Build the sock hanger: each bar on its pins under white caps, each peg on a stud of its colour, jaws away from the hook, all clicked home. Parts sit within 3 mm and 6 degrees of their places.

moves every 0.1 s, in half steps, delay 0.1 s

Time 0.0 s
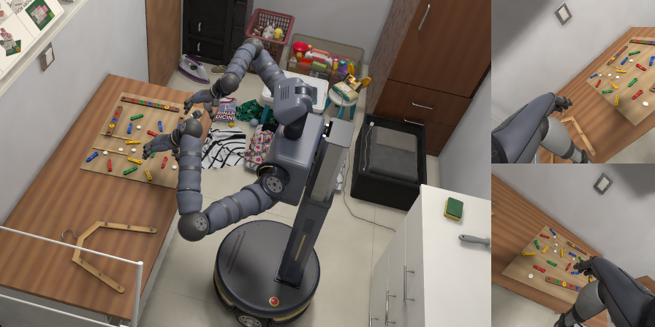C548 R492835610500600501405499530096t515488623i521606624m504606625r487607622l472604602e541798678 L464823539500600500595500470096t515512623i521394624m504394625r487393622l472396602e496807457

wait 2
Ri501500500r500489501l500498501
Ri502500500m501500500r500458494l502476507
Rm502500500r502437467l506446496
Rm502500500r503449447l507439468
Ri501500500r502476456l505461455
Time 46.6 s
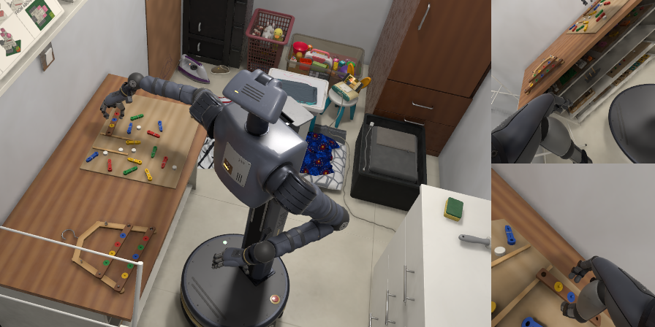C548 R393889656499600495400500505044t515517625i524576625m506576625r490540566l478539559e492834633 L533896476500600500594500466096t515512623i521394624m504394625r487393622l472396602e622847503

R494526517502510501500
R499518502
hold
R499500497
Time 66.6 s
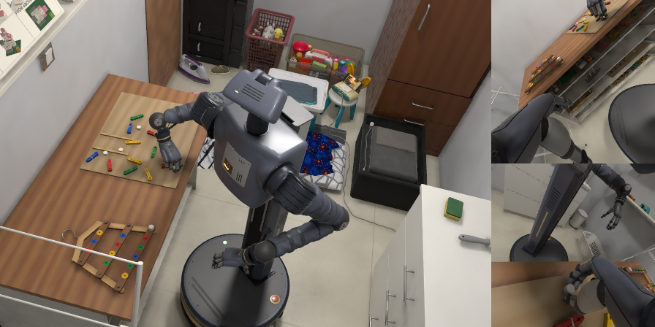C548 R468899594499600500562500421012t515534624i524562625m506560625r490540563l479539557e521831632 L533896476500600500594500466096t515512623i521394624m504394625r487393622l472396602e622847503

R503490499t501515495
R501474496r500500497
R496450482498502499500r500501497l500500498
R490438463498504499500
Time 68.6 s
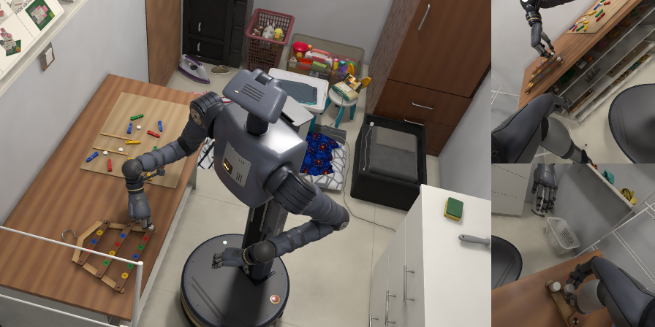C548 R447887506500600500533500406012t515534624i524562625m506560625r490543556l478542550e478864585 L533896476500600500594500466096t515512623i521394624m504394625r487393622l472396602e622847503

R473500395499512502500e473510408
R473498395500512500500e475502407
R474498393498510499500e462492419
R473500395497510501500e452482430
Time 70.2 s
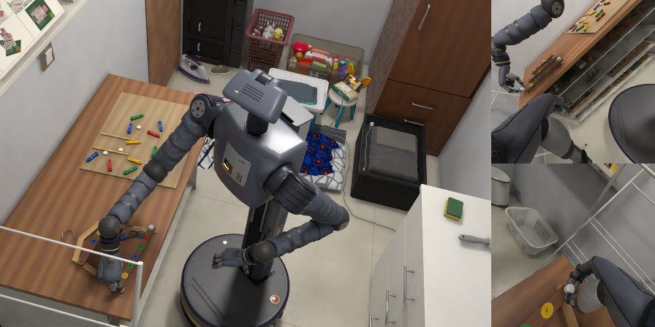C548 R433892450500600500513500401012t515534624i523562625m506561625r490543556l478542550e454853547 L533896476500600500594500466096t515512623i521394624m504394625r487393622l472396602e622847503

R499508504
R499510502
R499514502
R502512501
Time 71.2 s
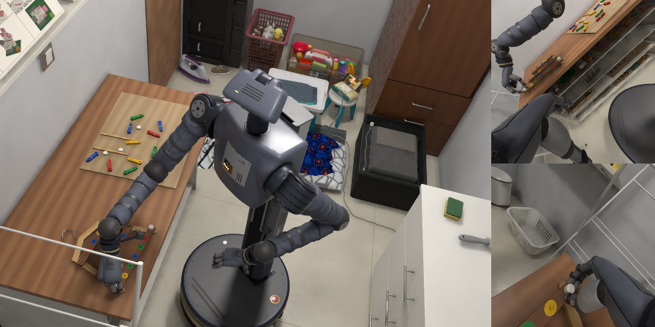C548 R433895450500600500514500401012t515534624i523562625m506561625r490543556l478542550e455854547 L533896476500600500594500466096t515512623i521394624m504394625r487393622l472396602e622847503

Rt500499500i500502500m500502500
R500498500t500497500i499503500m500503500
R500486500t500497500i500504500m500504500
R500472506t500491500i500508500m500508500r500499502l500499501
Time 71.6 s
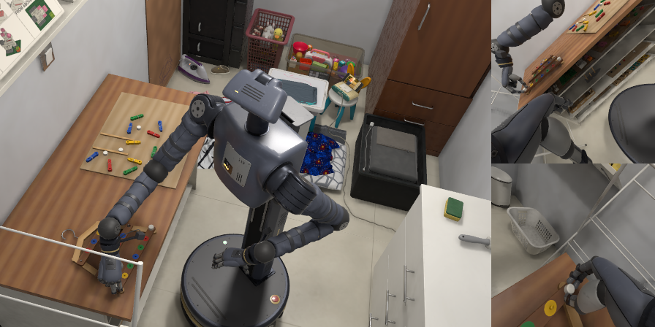C548 R433894450501600500514500401017t515532625i523565625m506563625r490543556l478542550e454853547 L533896476500600500594500466096t515512623i521394624m504394625r487393622l472396602e622847503

R497464533i500506500r500498506l501498505
R497464564i500503500r500499504l500499504
R496476590r500499503l501498504
R497490605r500499505l501499504
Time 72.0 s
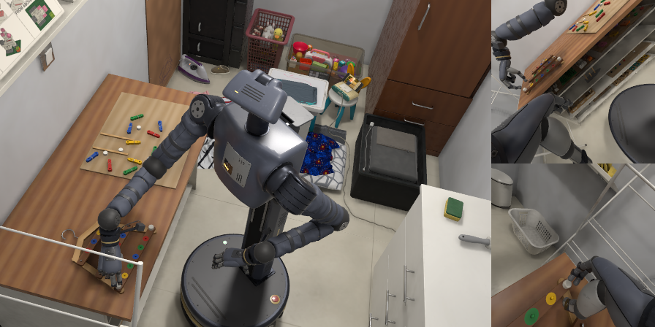C548 R433887460500600500514500401032t514524625i523571626m506570625r490541560l478540555e453854559 L533896476500600500594500466096t515512623i521394624m504394625r487393622l472396602e622847503

R495498611500498500500l501499504
R496500609r500500504l500501503
R496500609l500500502
R495500611r500500501
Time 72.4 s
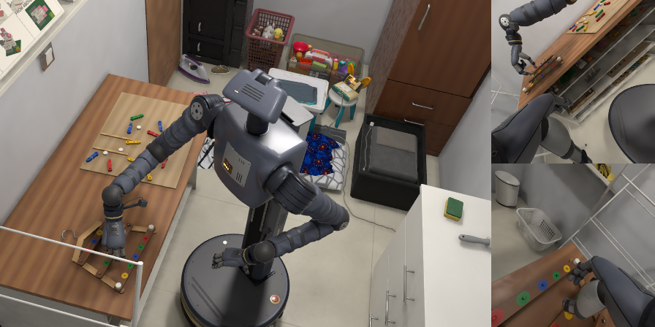C548 R431886484500600499515499401032t514523625i523571626m506570625r490540565l479539559e454853583 L533896476500600500594500466096t515512623i521394624m504394625r487393622l472396602e622847503

R493500610e518476600
R494500608500498500500e521470596
R496502609e523462597
R496502609e524452595
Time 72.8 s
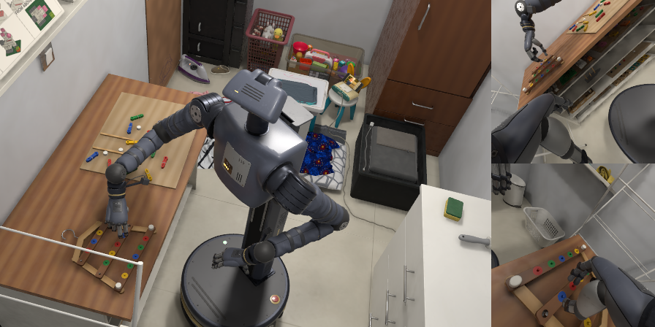C548 R430886508500600499515499401032t514523625i523571626m506570625r490540566l479539560e458847605 L533896476500600500594500466096t515512623i521394624m504394625r487393622l472396602e622847503

R496500609e528446590
R494500608503498499500e532442583
R494500608e536444574
R496500609e545448566
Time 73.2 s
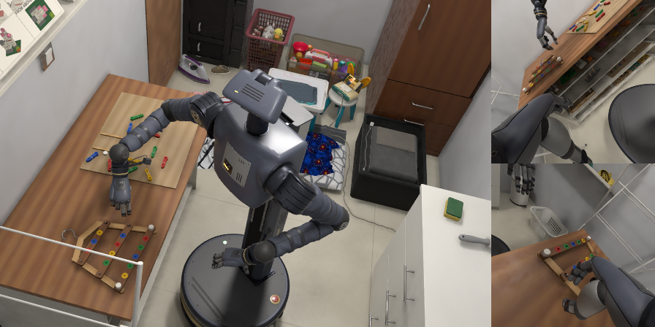C548 R428886533500600499516499401032t514523625i523571626m506570625r490540566l479539560e465834624 L533896476500600500594500466096t515512623i521394624m504394625r487393622l472396602e622847503

R496502609e552458556
R495502611500498500500
R495502611
R495502611
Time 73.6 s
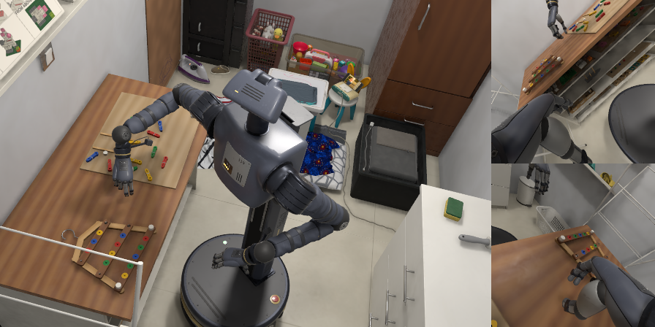C548 R427886557500600499517499401032t514523625i523571626m506570625r490540566l479539560e478827635 L533896476500600500594500466096t515512623i521394624m504394625r487393622l472396602e622847503

R495502611
R495502611
R495502611502498501500
R495502611e532502505
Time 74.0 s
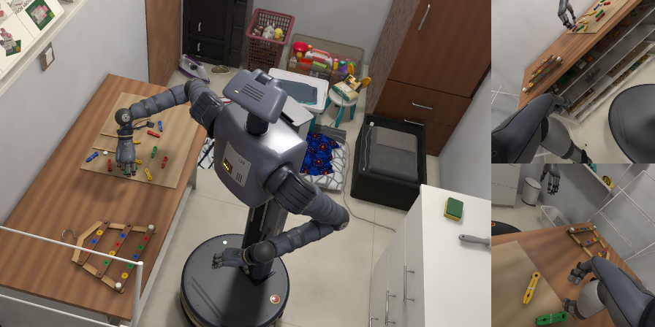C548 R426886581500600499517499402032t514523625i523571626m506570625r490540566l479539560e488824639 L533896476500600500594500466096t515512623i521394624m504394625r487393622l472396602e622847503

R497502611e526510498
R498502609503500499500e515504499
R496502609e504496501
R495504611503498499500e497506497
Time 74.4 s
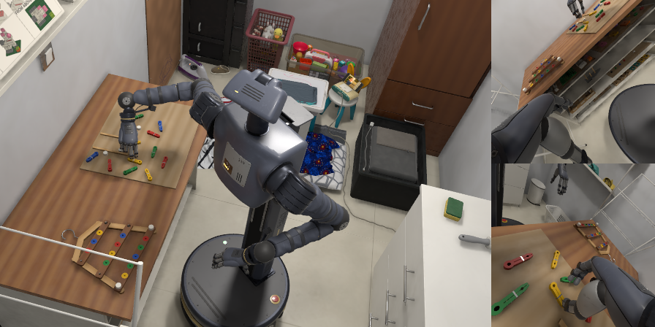C548 R424886605500600499518499402032t514523625i523571626m506570625r490540566l479539560e492825639 L533896476500600500594500466096t515512623i521394624m504394625r487393622l472396602e622847503

R495504611e489506496
R496504609e480492502
R496502609e470480507
R496504609e460478505
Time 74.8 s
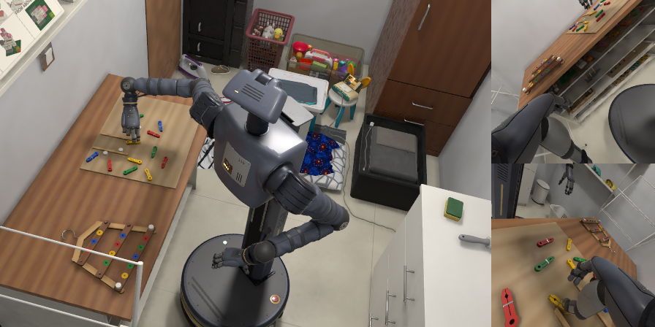C548 R423886630500600499519499402032t514523625i523571626m506570625r490540566l479539560e488823639 L533896476500600500594500466096t515512623i521394624m504394625r487393622l472396602e622847503

R497514601503498499500e452482498
R496524583e444480495
R497530550e456488493
R500530519
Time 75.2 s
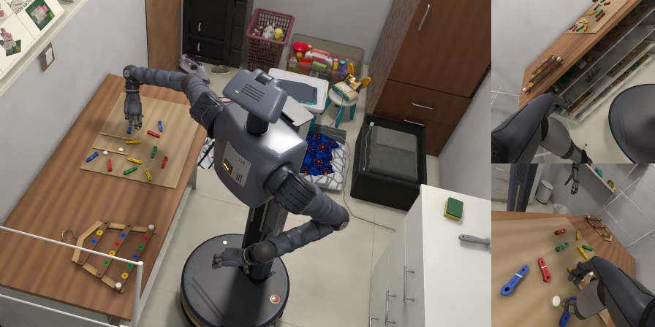C548 R422891650500600499520499402032t514523625i523571626m506570625r490540566l479539560e477820638 L533896476500600500594500466096t515512623i521394624m504394625r487393622l472396602e622847503

R501520503
hold
hold
hold
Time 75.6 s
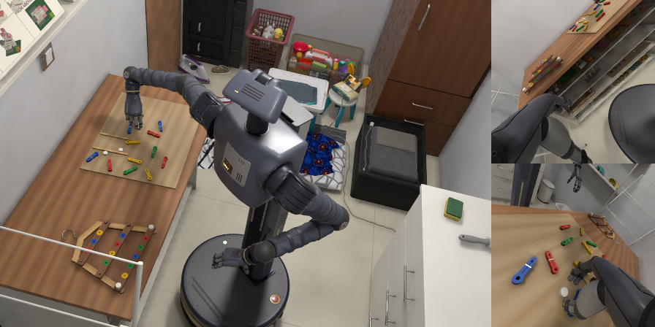C548 R422893651500600500520500402032t514523625i523571626m506570625r490540566l479539560e476821637 L533896476500600500594500466096t515512623i521394624m504394625r487393622l472396602e622847503

R500508500500504500500t501506500i500494500m500495500
R500516500500508500500
R503524499500508500500t500506500i500494500m500495500
R502526501t500505500i500494500m500495500
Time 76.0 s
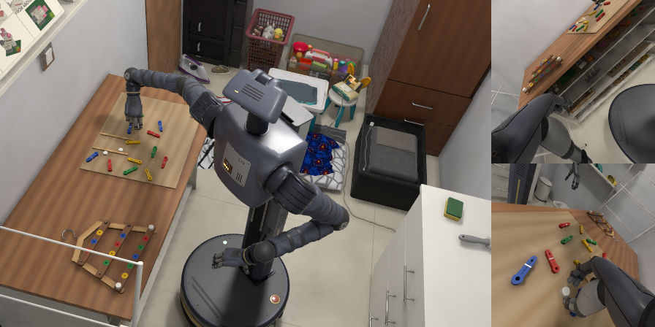C548 R422896651500600500516500401022t515529625i523565626m506566625r490540566l479539560e476822637 L533896476500600500594500466096t515512623i521394624m504394625r487393622l472396602e622847503

R500522500t500505500i500494500m500495500
R498514499t500505500i500494500m500495500
Rt500501500i500495500m500494500
R500504500t500506498i500497499m500498499
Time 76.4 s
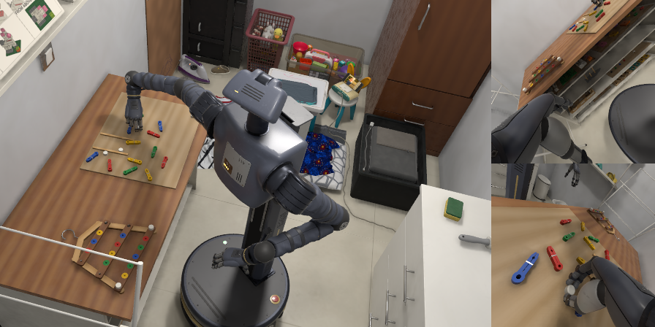C548 R422899650500600500515500401014t515531625i524559626m506561626r490540566l479539560e474824635 L533896476500600500594500466096t515512623i521394624m504394625r487393622l472396602e622847503

Rt501512496i499495497m500496497r500500498l501501498
Rt501517495i499493497m500495497r500500497
R500504500500502500500t501516495l501500497
R501500498r500500497l501500497
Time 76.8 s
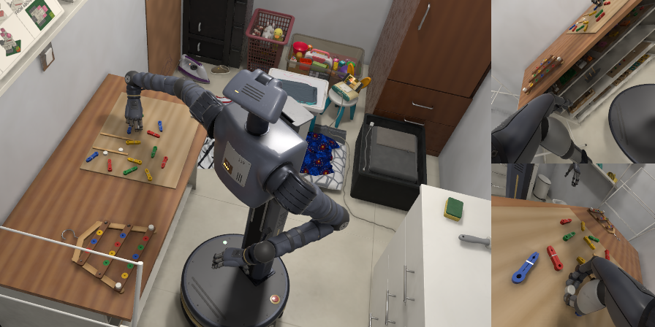C548 R422899651500600500515500401012t516533624i524559625m506561625r490540563l479539557e474824635 L533896476500600500594500466096t515512623i521394624m504394625r487393622l472396602e622847503

R501490498500500500500m499493497r500500497
R501474496r500500497l500500498
R502450482r500500497l500500498
R503436461
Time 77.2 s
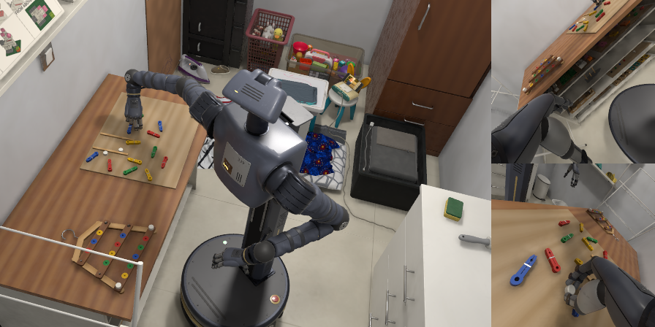C548 R422894649500600500515500401012t515533624i524559626m506561625r490540560l479539554e479822638 L533896476500600500594500466096t515512623i521394624m504394625r487393622l472396602e622847503

R505450430r500501497l500501498e556492515
R506476403e552506508
R507492390e545516499
R507498388r500501499l500501499e534520495
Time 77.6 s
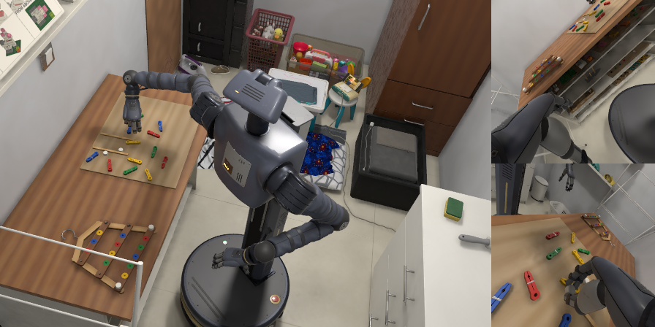C548 R423887630500600501515501401012t515533624i524559626m506561625r490541557l479540552e490822640 L533896476500600500594500466096t515512623i521394624m504394625r487393622l472396602e622847503

R507500388e524534485
R507502388496502499500e519546477
R505500389r499501499l500501499e510538478
R507500390
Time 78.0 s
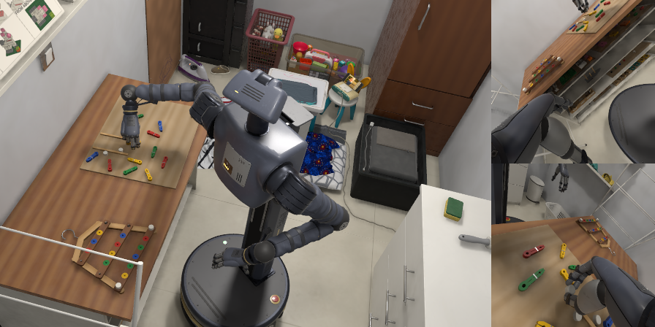C548 R425887606500600500514500401012t515533624i524559626m506561625r490542557l478541552e494830636 L533896476500600500594500466096t515512623i521394624m504394625r487393622l472396602e622847503

R507502390
R507502390
R507500390
R507498390
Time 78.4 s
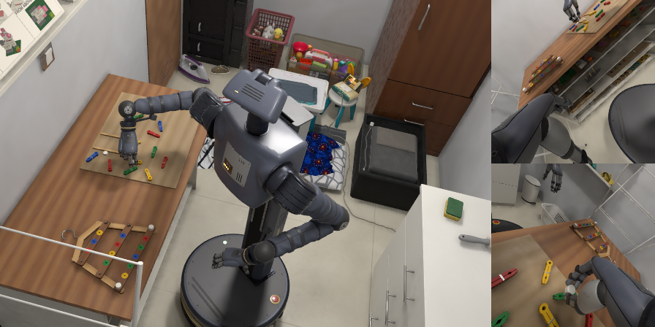C548 R427887578500600500514500401012t515533624i524559626m506561625r490542556l478542551e492834633 L533896476500600500594500466096t515512623i521394624m504394625r487393622l472396602e622847503

R507498390e465508490
R507500390e457506489
R506500392
R506500392500502500500
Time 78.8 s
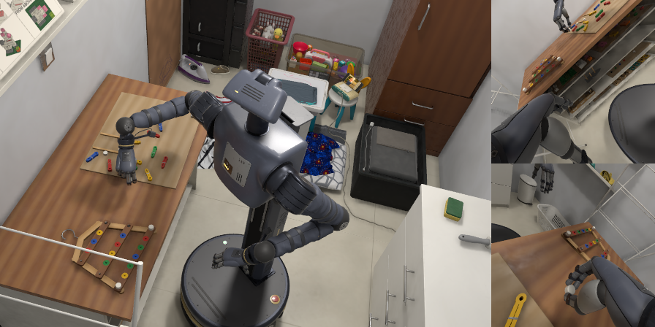C548 R429887557500600500514500401012t515533624i524559626m506561625r490542556l478542551e483837629 L533896476500600500594500466096t515512623i521394624m504394625r487393622l472396602e622847503

R507500390i498492497r500501500
R507500390
R504500391e456542438
R506502392e464548428
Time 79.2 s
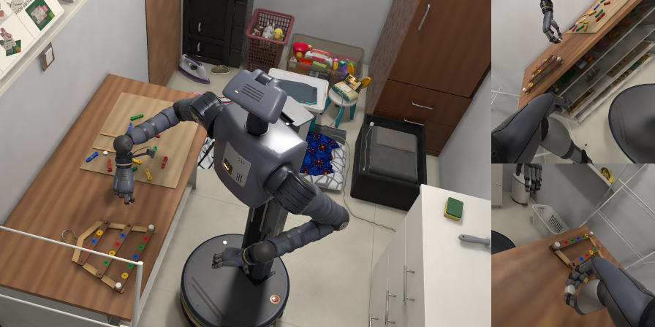C548 R430887533500600501513501401012t515533624i524559625m506561625r490543556l478542551e471844618 L533896476500600500594500466096t515512623i521394624m504394625r487393622l472396602e622847503

R506508398
R504516415498502499500
R503524448
R503526480
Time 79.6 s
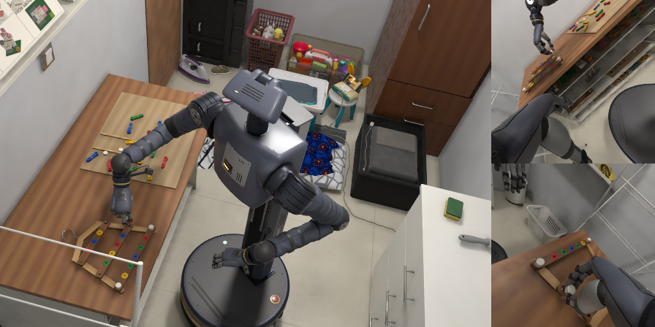C548 R432890515500600500512500401012t515533624i524559625m506561625r490543556l478542551e467852605 L533896476500600500594500466096t515512623i521394624m504394625r487393622l472396602e622847503

R501516496
hold
hold
hold
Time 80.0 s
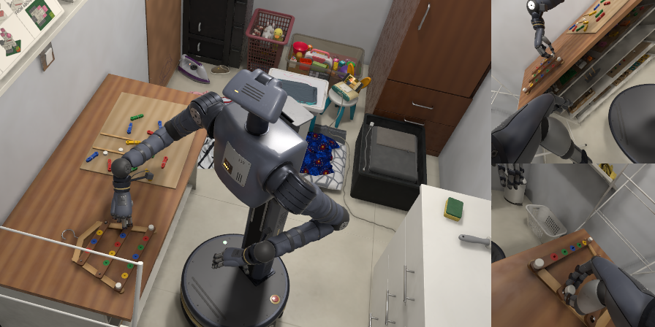C548 R432892514500600500512500401012t515533624i524559625m506561625r490543556l478542551e467852604 L533896476500600500594500466096t515512623i521394624m504394625r487393622l472396602e622847503

R502502501499498502500
R502504501499496502500
R501508503
R500510500
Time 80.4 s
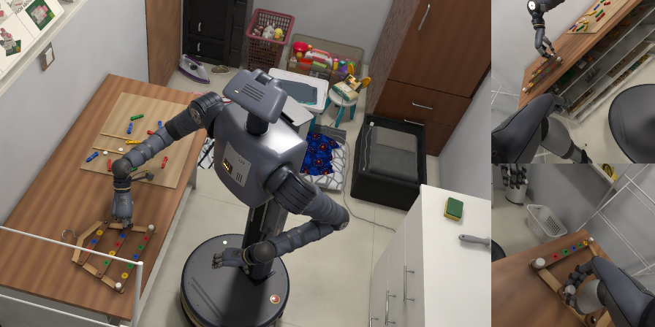C548 R432893514499600500514500401012t515533624i524559625m506561625r490543556l478542551e467852604 L533896476500600500594500466096t515512623i521394624m504394625r487393622l472396602e622847503

R500512500
R500512500
hold
hold
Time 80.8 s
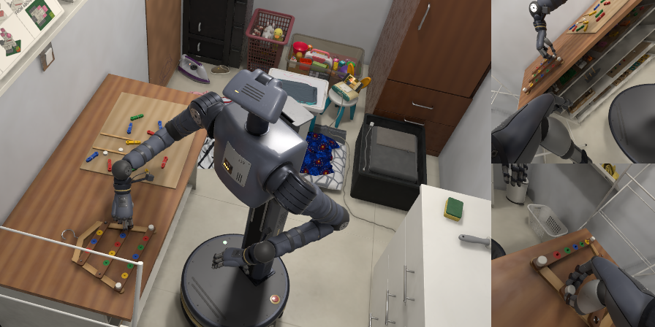C548 R432895514500600500514500401011t515533624i524559625m506561625r490543556l478542551e468853604 L533896476500600500594500466096t515512623i521394624m504394625r487393622l472396602e622847503

R500502500
hold
Rt500511497i499494498m501495498
R500500500t500504499i500498499m500498499
Rt500499500i500501500m500501500
Rt500498500i500502500m499502500
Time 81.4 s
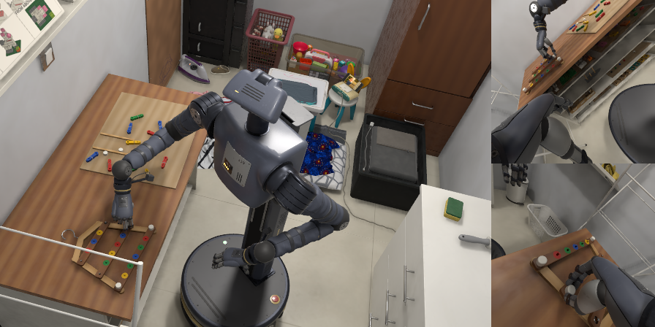C548 R432895514499600500514500401013t515532624i524559625m506561625r490543556l478542551e468853604 L533896476500600500594500466096t515512623i521394624m504394625r487393622l472396602e622847503

R500496500t500497500i500503500m500503500
R500486500t500496500i500504500m500504500
R501474504t500493500i500509500m500508500r500499502l501498502
R509464529500504500500m500506500r500498506l500499503
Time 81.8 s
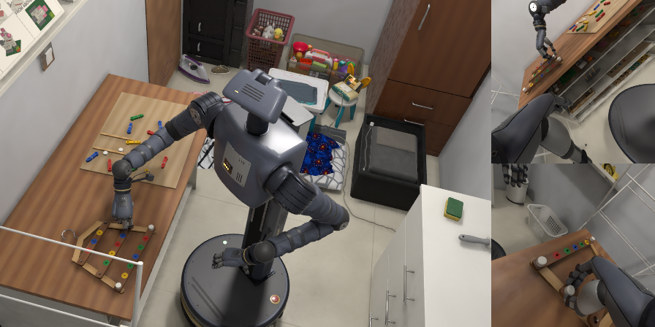C548 R432893514499600500514500401021t515529625i524563625m506565625r490543556l478542551e467852605 L533896476500600500594500466096t515512623i521394624m504394625r487393622l472396602e622847503

R518462557500508500500r500499504l501498505e528476554
R527474581500512500500m501501500r500499503l500499503e551468573
R532490596501514498500i499501500r500500502e569460581
R535500601501514498500l500500502e583456578
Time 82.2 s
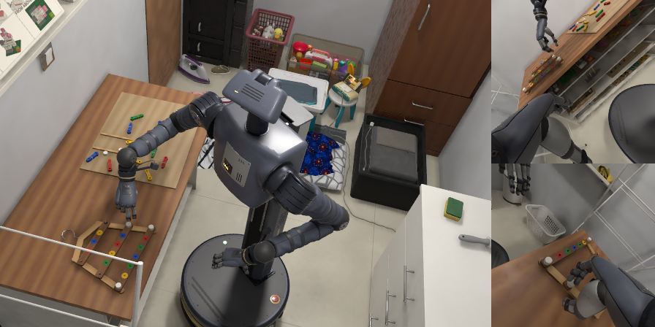C548 R436887528499600499507500400031t515524624i524570625m506570625r490541561l478540556e478845620 L533896476500600500594500466096t515512623i521394624m504394625r487393622l472396602e622847503

R532500602500514500500r500500502e593454568
R532500602500516500500r500500502e599454556
R533502600502516501500r500500502l500500502e601454544
R532502602502514501500r500500502e605458528
